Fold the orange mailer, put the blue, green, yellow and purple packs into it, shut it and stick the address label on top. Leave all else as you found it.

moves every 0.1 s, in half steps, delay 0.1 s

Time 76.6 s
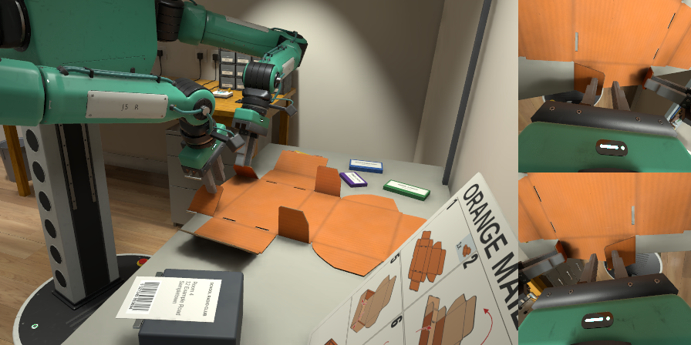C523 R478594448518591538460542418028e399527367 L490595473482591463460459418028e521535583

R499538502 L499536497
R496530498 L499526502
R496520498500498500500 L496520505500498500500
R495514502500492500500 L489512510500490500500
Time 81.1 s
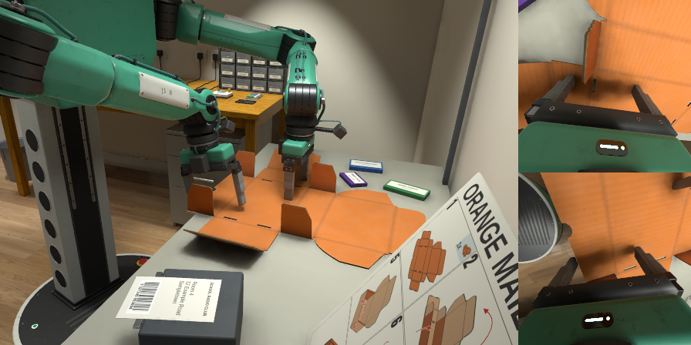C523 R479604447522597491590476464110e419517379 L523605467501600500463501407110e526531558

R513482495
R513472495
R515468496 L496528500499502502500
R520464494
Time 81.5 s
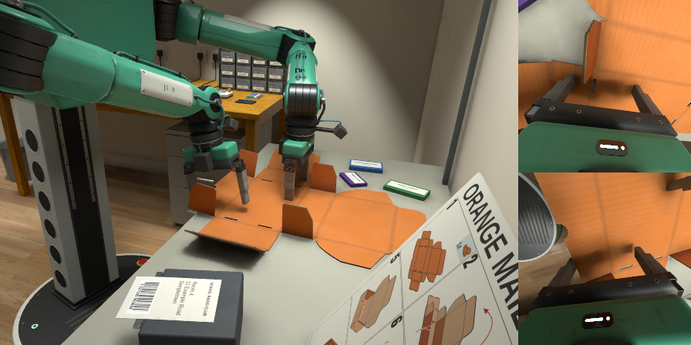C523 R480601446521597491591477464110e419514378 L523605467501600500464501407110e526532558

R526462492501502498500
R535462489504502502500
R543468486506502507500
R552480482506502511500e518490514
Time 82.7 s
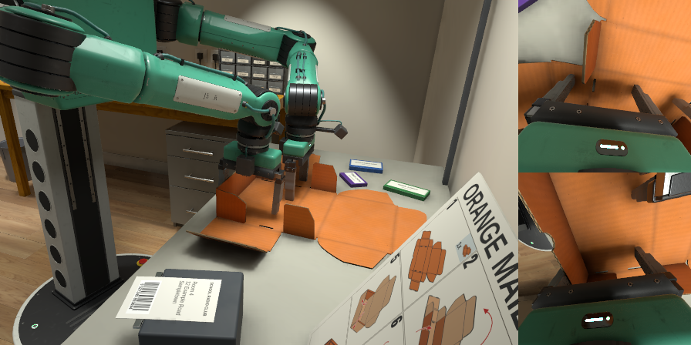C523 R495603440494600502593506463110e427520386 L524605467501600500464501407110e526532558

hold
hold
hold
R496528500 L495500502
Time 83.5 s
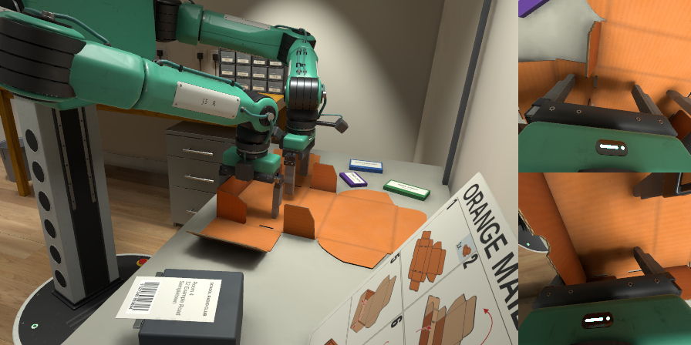C523 R495604440498600501593502463107e426519385 L524597468500600500459500409107e527527560

L523448503500564500500
L525464502500572500500
L530468502500574500500
L526478501499576502500e502484501
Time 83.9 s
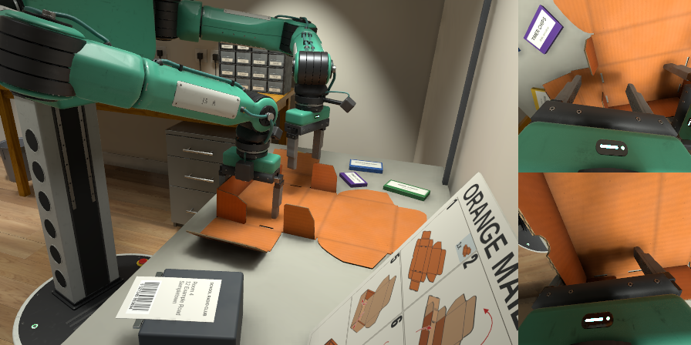C523 R495604440498600501593502463107e426519385 L529586468500600500423500436086e527522561

L523488502498576504500e502488496
L524494500500574504500e501492498
L522498499500574504500e501496494
L520502500499576506500e500500489
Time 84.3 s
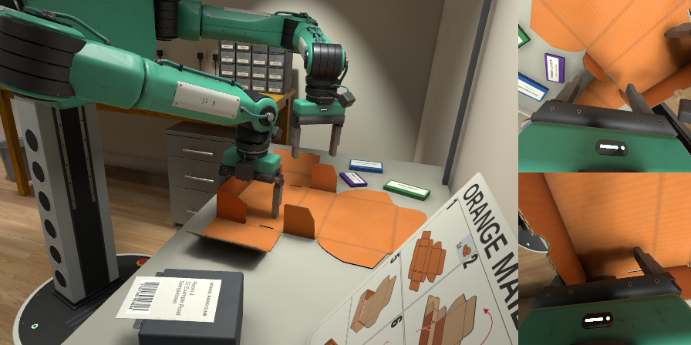C523 R495604440498600501593502463107e426519385 L534583469497600500401497484086e528520561

L520508500499574506500e500502489
L520518500498560504500e500508491
L517530501499544502500e500510491
L511536500500524500500
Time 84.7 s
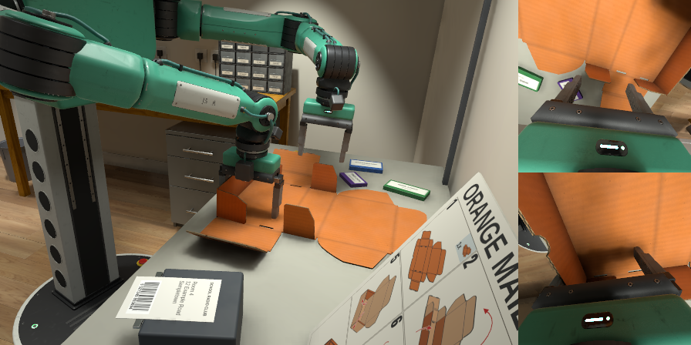C523 R495604440498600501593502463107e426519385 L538586469494600502405493531086e528521559

L504536500500508500500
L501524498
hold
hold
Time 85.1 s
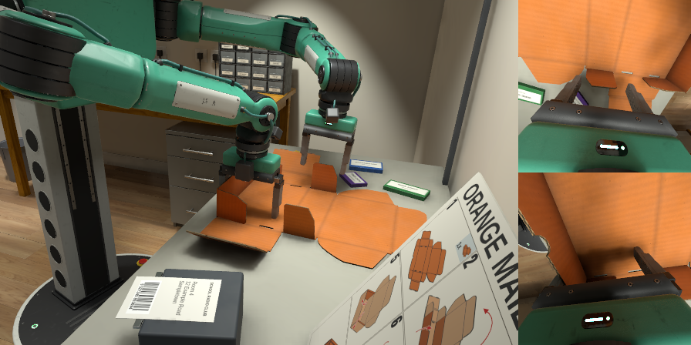C523 R495604440498600501593502463107e426519385 L538592469493600502408493538086e527523559

hold
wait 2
L505504498
hold
hold
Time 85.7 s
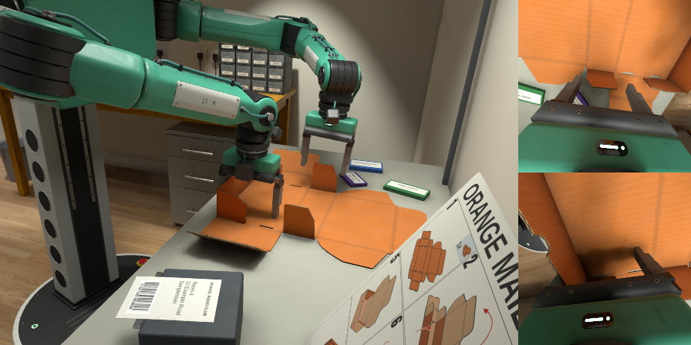C523 R495604440498600501593502463107e426519385 L539592469494600502408493537086e527523558

hold
L503518497500498500500
L506532496
L501528498500498500500
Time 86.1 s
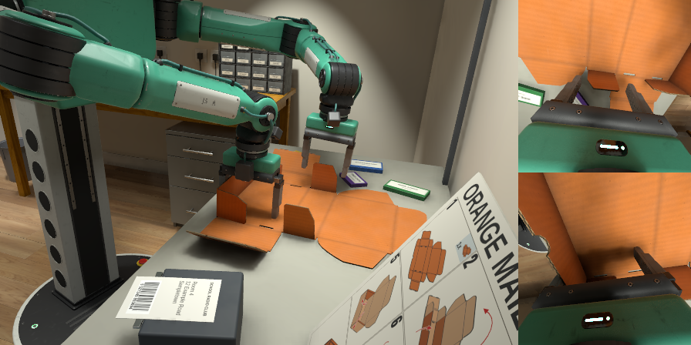C523 R495604440498600501593502463107e426519385 L539595469494600502407493537086e527525558

L492512503500498500500
L489502506501498503500
L491496505502500505500
L490486502
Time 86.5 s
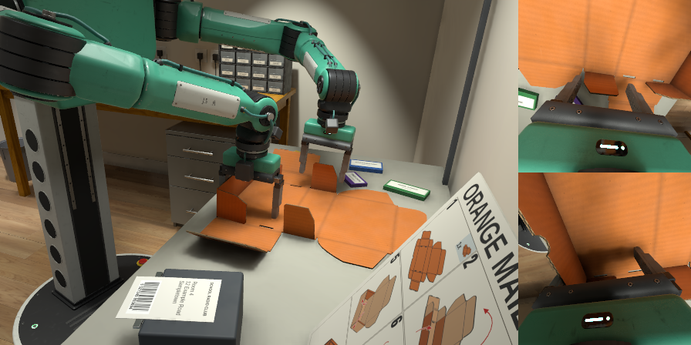C523 R495604440498600501593502463107e426519385 L538596469492600503407492536086e527526558

L485478504503500503500
L479472508501500503500
L472474509
L466476511
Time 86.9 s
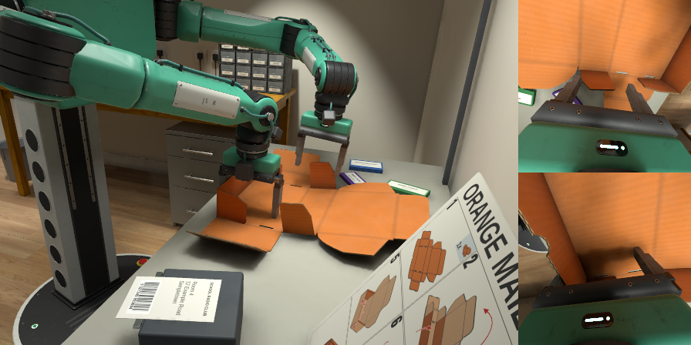C523 R495604440498600501593502463107e426519385 L534591471491600503407491536087e527524560

L461480513
L458484516
L455490517503500503493e500492515
L458498516e500494511
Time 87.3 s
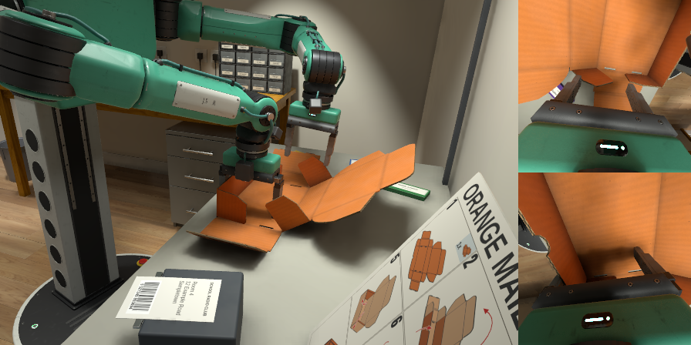C523 R495604440498600501593502463107e426519385 L527586473492600503407492536081e527522564

L460506515503500503492
L466512513500502500500
L470518513499502497500
L473522512497500492500
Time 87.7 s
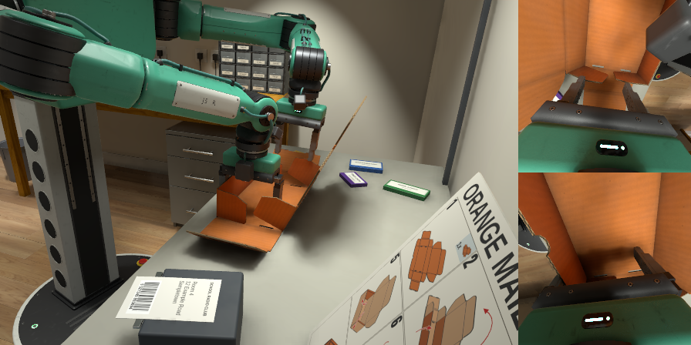C523 R495604440498600501593502463107e426519385 L520587476494600502407494536073e527521567

L475526511496500489500
L484528506499500493500
L494528504
L500526500
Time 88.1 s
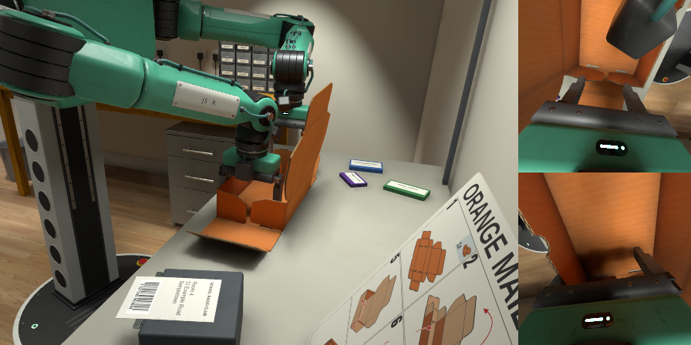C523 R495604440498600501593502463107e426519385 L516589477502600499407502536072e527522569

hold
hold
hold
R488506501505498504500 L504528502
R485476500503496497500 L504532502
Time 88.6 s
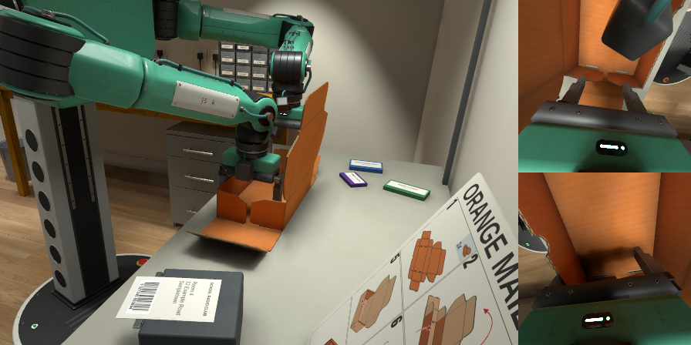C523 R495604440499600501593501463108e425519385 L516589477502600499407502536071e526523569

R485430493509498495500e467466466 L504534502
R489394484515502496500e461450461 L503536503
R486402468520516500500e452458455
R484426451522534505460
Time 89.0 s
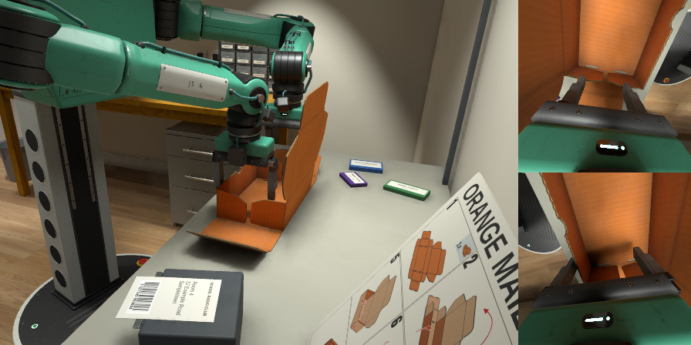C523 R492589438503600508593500463106e417511377 L517589477502600498407503536071e526523569

R484456434520554509460
R483478425520566513460
R481492419519572517500
R482496418519574517500e441504465
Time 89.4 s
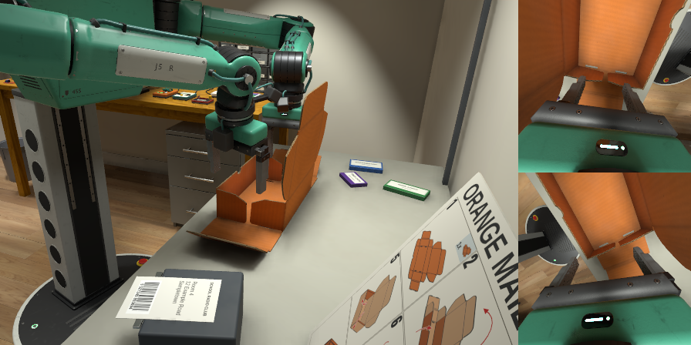C523 R488581424502598521570514430106e404512368 L517589477502600499407502536071e527523569

R481502419519574515500e438504468
R483508420519574515460e441510471
R484518423519574515460e447516476
R485530425517574516460
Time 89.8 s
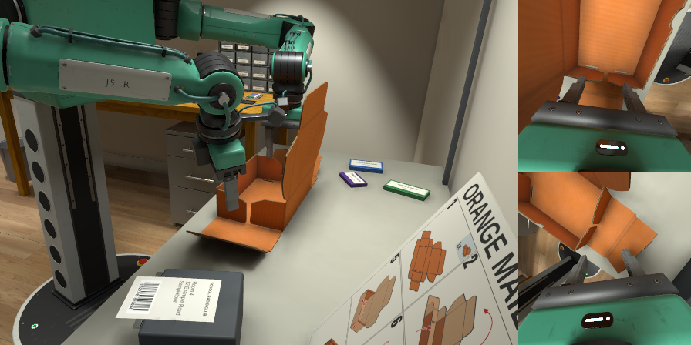C523 R484581407506594533523531408052e392513362 L517589477502600499407503536071e526523569

R490538430517574516460 L503536503
R491548441518568514500
R497566462513546510500
R501580483505522504500e497536503
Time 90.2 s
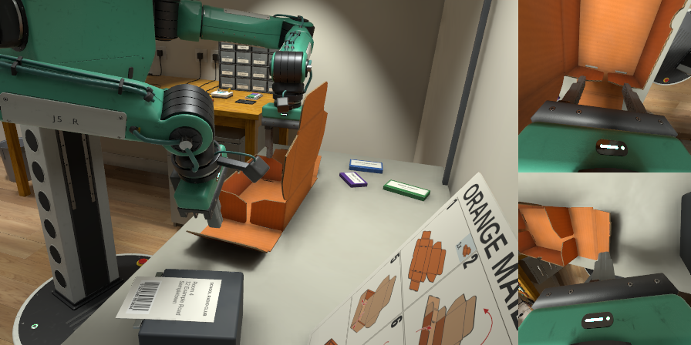C523 R482590393514591540473542414000e384520360 L517589477502600499407502536071e527523569

R504572502e510528507
R504550506500502500500e508522506
R505526504e509512504
R502510501
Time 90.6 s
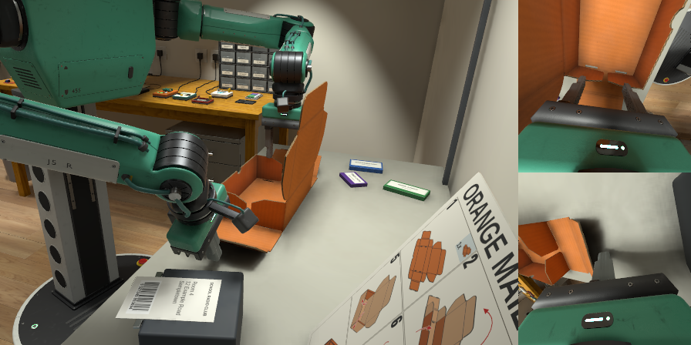C523 R482603393515590540467543416000e385524361 L517589477502600499407502536071e526523569

hold
R502500501
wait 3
R502502501
R504504500
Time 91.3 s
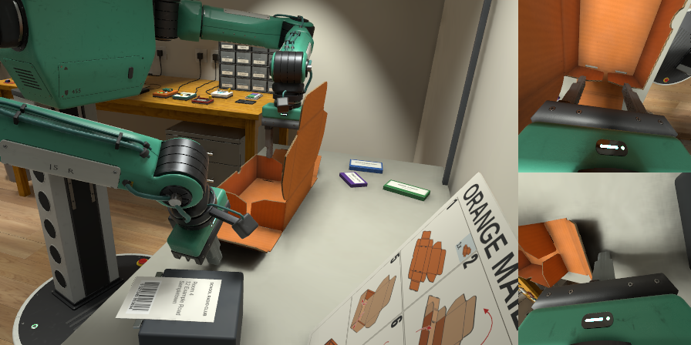C523 R482603393516590540468543416000e385524361 L517589477502600499407502536071e526523569

R506504501
hold
hold
hold
R510502517
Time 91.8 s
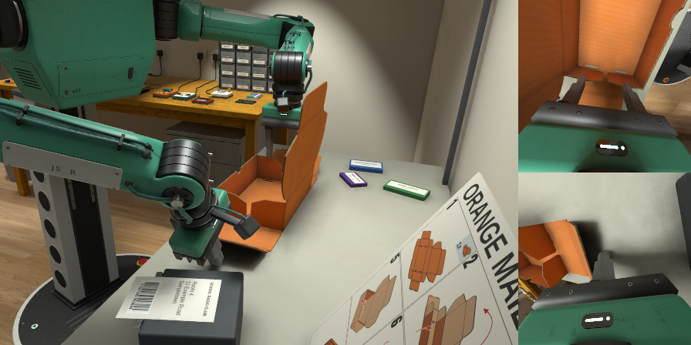C523 R483603393516590540468543416000e386525361 L517589477502600499407502536071e526523569

R519502535
R524498550
R522490549
R517480540
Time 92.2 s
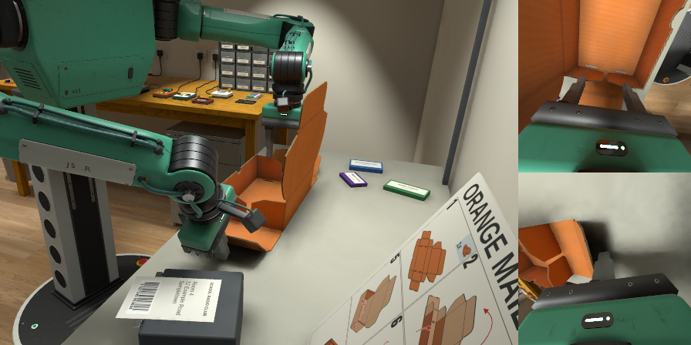C523 R486603400516590540467543416000e390525362 L517589477502600499407502536071e526523569

R512472527500500500520
R508468512
R506468507500500500534e501480498
R508470506498500495500e497478497
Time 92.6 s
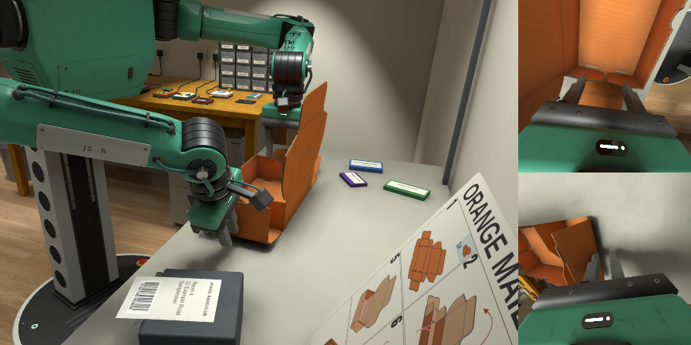C523 R488597404516590540467543416029e391522362 L517589477502600499407502536071e526523569

R514472508496500489510
R521472516493500482500
R530472526489500475500
R536474538489500471500
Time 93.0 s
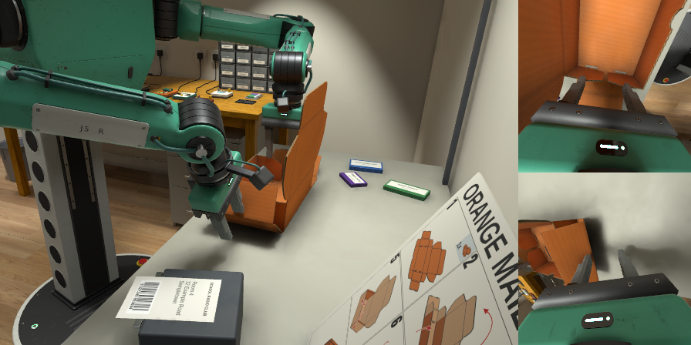C523 R490591407524590537472542414050e390518362 L517589477502600499407502536071e527523569

R540478544488500468500
R541486547488500468500e514486504
R542494547488502468500e519492506 Le499512497
R543502546488502468500
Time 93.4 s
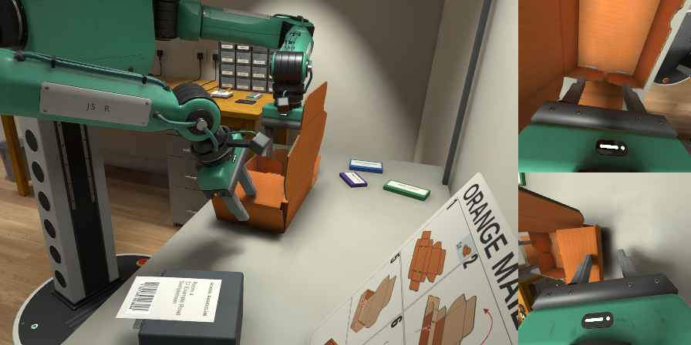C523 R497586416543585529481540410050e392516362 L517589477502600499407502536071e527523569

R540506544488502468500
R530512542485500469500
R522514534483502475497
R513514525478510486500
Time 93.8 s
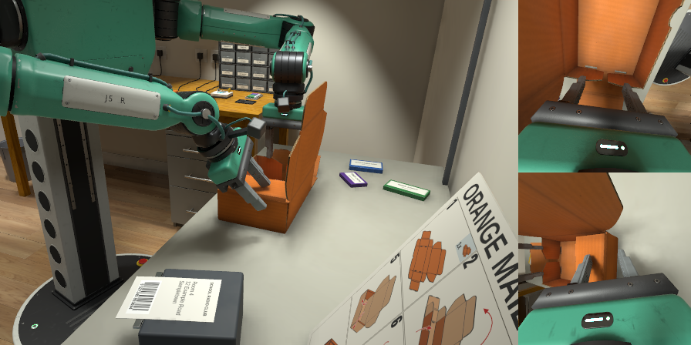C523 R504587424561576522489535407050e395520364 L517589477501600499407502536071e527522569

R502516514474518495494
R498518504472522505500
R494524499472522509492
R493524497473522512500e551500529
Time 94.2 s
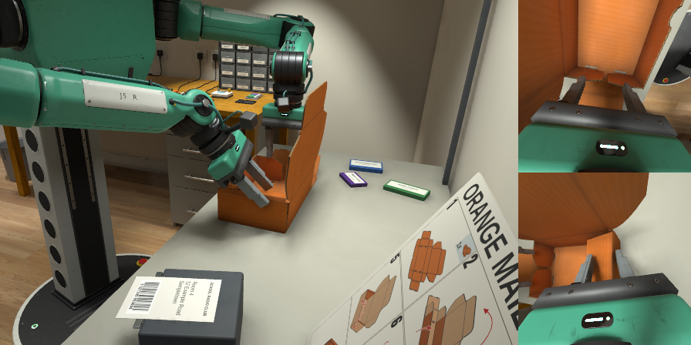C523 R504589426564577500478518404035e402524368 L517589477502600499407502536071e527522569

R492526499475520511490e547498527
R494524493481516509500
R495526498490510507490
R496522494
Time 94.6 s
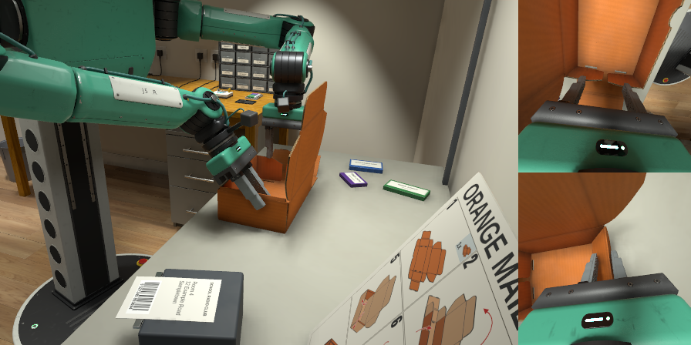C523 R503592425559578479465501406021e409523372 L517589477502600499407502536071e527522569

R495528496500500504490
R494538493500500504490
R494546493
R495546496 L502530501
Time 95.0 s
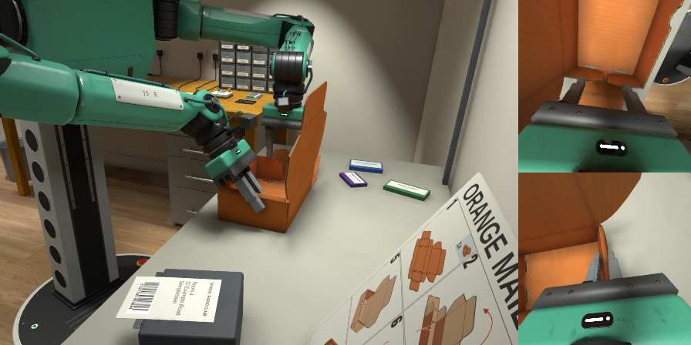C523 R502594424559578479465501406012e408525371 L517589477502600498407502536071e527522569

R498540495500502504497 L501524498
R499536493 L499518497
R498540495 L501512498
R498544495 L500502500
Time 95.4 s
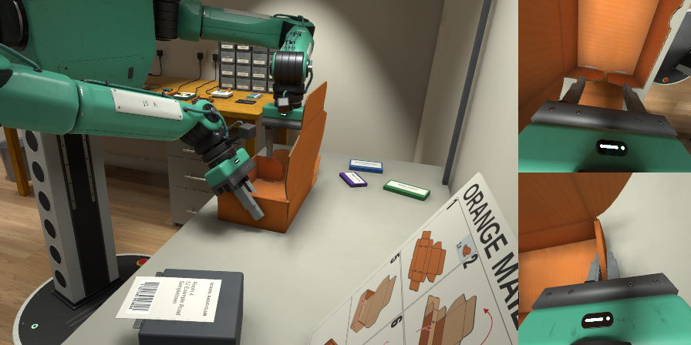C523 R502598424559578479465501406009e408528372 L517589476501600499407501536071e527522568

R498546495e504518506 L499492502
R498550495e507522510 L500490500
R498554495e503526508
R499552493
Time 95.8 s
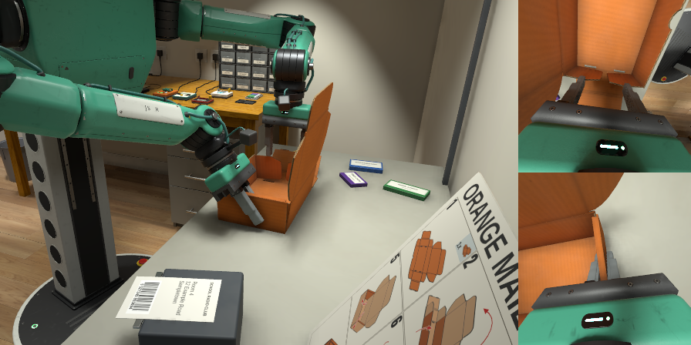C523 R502601424557580479465501406010e408527372 L516587476500600500407500536073e527522568

hold
hold
hold
hold
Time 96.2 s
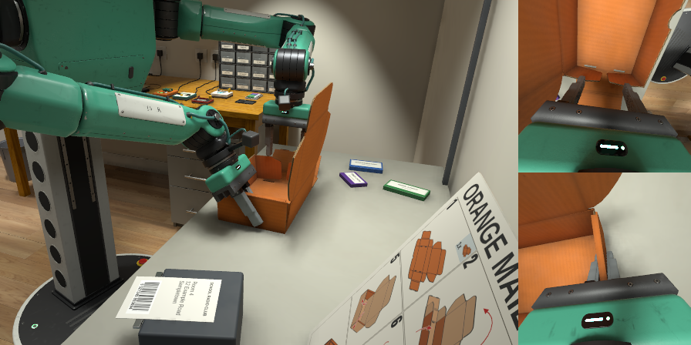C523 R502601424555581480465501406009e409527372 L516587476500600500407500536073e527522568

R501548492
hold
hold
R501548492
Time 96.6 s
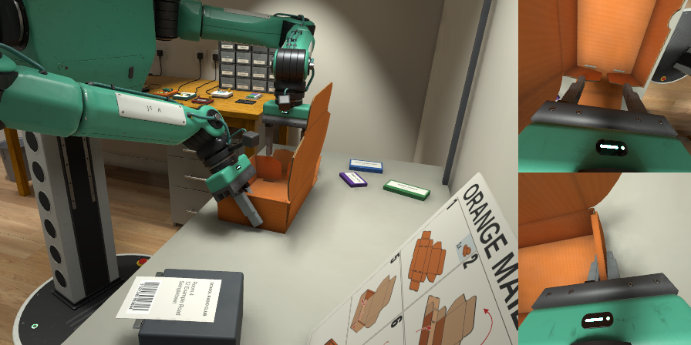C523 R501601424555581480465501406009e409527372 L516587476500600500407500536073e527522568

hold
hold
R501502498500500500500
hold
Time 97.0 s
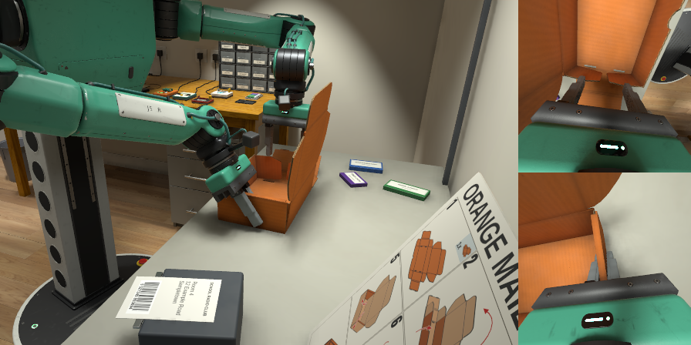C523 R501602424554582480465501406010e409526372 L516587476500600500407500536073e527522568

hold
R496500500
hold
hold
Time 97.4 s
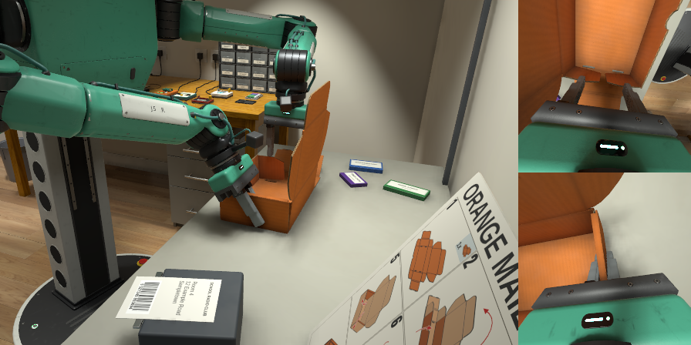C523 R502601424554582481465501406009e409527372 L517587476500600500407500536073e527522568

hold
R498498499500500500500
hold
hold
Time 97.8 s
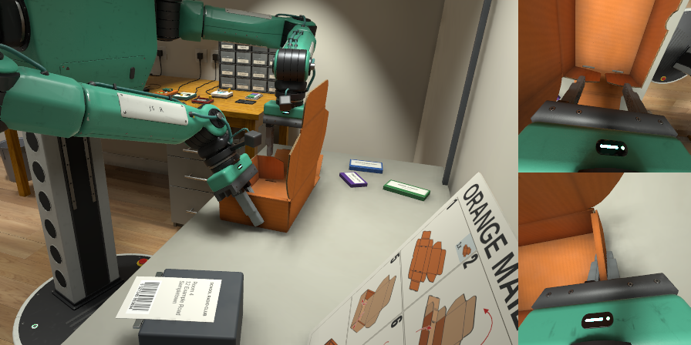C523 R502601424553582481465501406009e409527372 L517588476500600500407500536073e527522568

hold
hold
R498500499500500500509 L496482509492494503500
R498500499499500497500 L495466515486484507460
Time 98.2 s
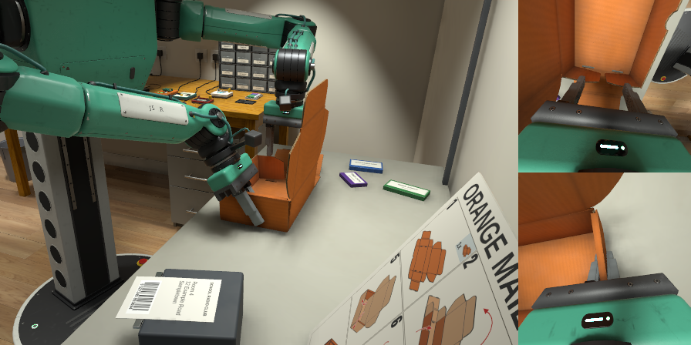C523 R502601424554582481465501406009e408527372 L517587476499600500407500536073e527521570

R500500500493502490500 L497468521487460510460
R498504499493502490490 L499484517494438513460
R498506499498500495500 L501494518497428516461
R496508494 L503496519497424516500
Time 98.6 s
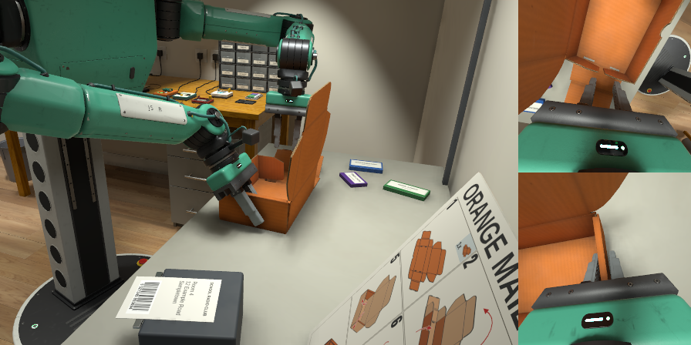C523 R502600424557579478464500407010e408528372 L517582480494599491400494504014e525522579

R488508477 L504494521498422514500e490502537
R480508456 L501496522498422514500e490494537
R477508444 L502494521498422514500
R479508449 L502496521500424515500
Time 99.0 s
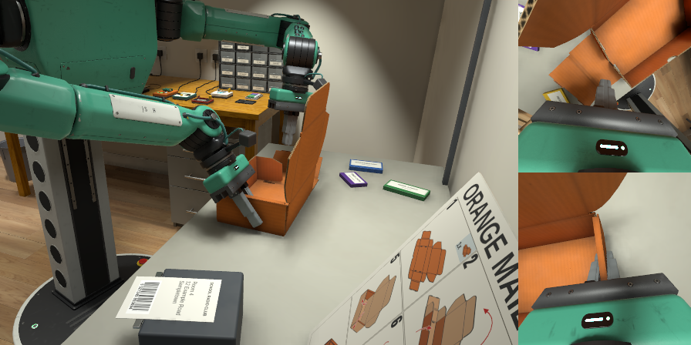C523 R500600419557579479465501406009e403527369 L518581485490598484414484451000e522521588

R487514466 L503496519497426516500
R492522483 L503496519498430514500
Re501508503 L502496516500442511500
L503500512499458508500
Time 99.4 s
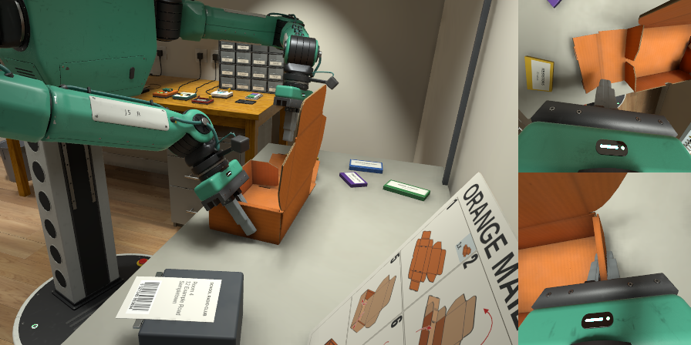C523 R498600414557579479465501406010e400526367 L518580489490597477452476416000e520522595

L512512518492478508500
L521526531486492507500
R496522494 L532546547479498508500
L533562548476500509500
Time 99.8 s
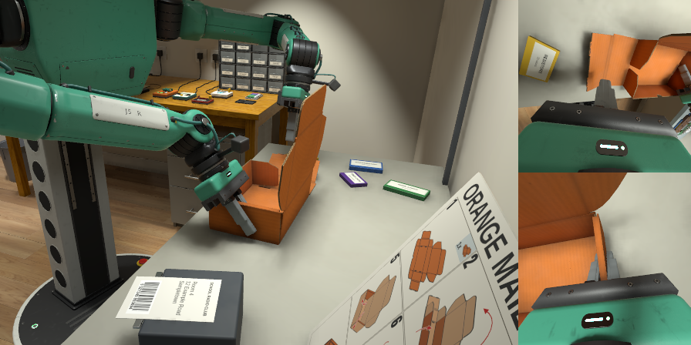C523 R498600414557579479465501406009e400526367 L522584495489595469466467412000e514523605

L524576530484500506500
L509578509493500501500
L499564493
L495544491500500500500
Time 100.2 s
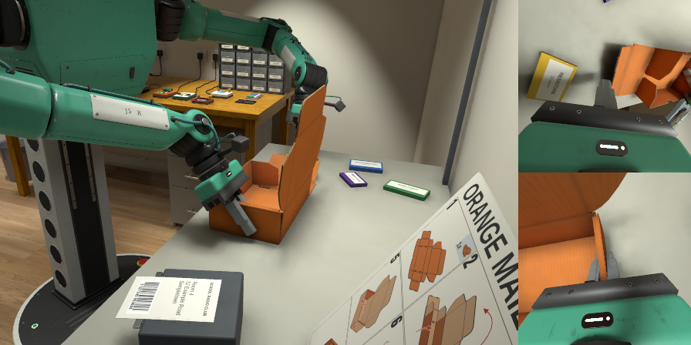C523 R498601414557579479465501406009e400526367 L526600500485591460467457416000e511527609

L498522495
hold
hold
hold
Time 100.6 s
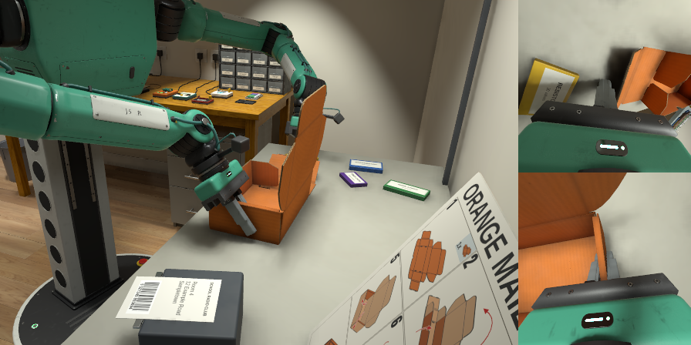C523 R498601414557579479465501406009e400526367 L526604500485591460467457416000e512529608

hold
hold
L495496496e504494495
hold
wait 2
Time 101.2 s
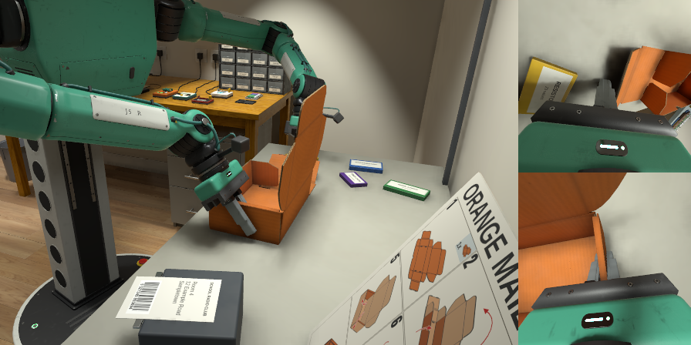C523 R498601414557579479465501406009e400526367 L525604499485591460467458416000e512528608

L493498482
L488498464
L483494451
L482488448
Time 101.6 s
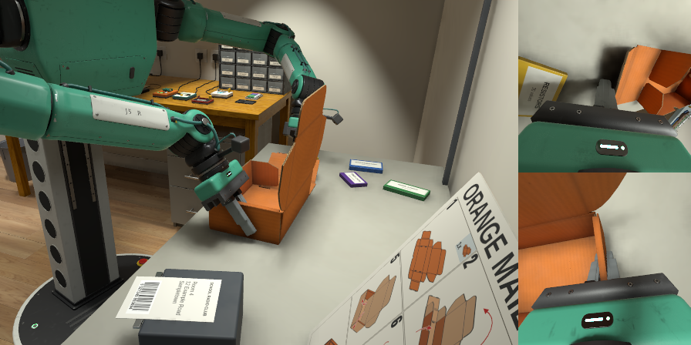C523 R498601414557579479465501406009e400526367 L523604493485591460467458416000e514529603

L484478458
L488472473500500500520
L493468486
L495466491500500500534
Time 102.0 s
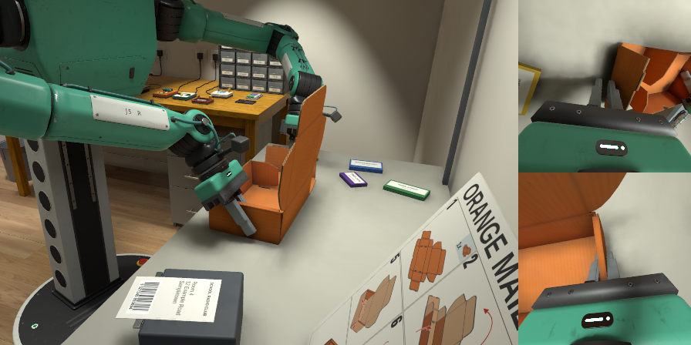C523 R498601414557579479465501406009e400526367 L521598488485591460468458415020e516529599

L498468490498500495500
L500470485494500489510
L501470474493500482500
L500470461492500474500
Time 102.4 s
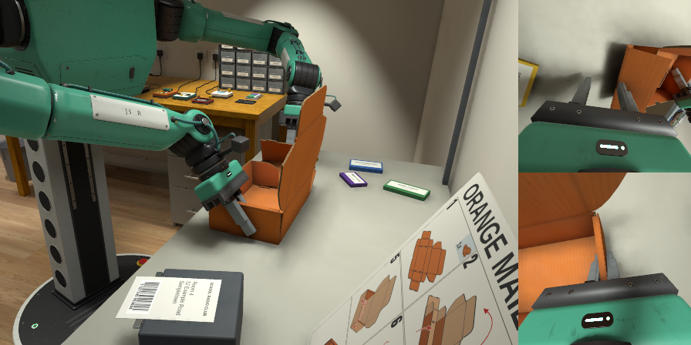C523 R498601414557580479464501407009e400526367 L521592485491590458465458417050e517528599

L499472449489500471500e513496471
L499476443488500468500
L498484440488500468500
L496492439488500468500
